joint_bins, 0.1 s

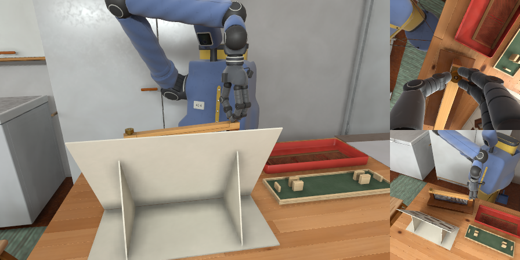R joints 134 3 -92 110 -73 41 151, 483 210 1039, -1 -1 -100, 62 79 -1, 13, tips 0 -19 176, 15 15 177, -15 17 178. Torso joints 451. Base. Camera 1318 403 1283, -87 -36 -33, -37 93 -2

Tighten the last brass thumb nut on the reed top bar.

129 128 127 128 130 129 128 1 128 120 131 128 134 130 128 135 130 128 128 128 128
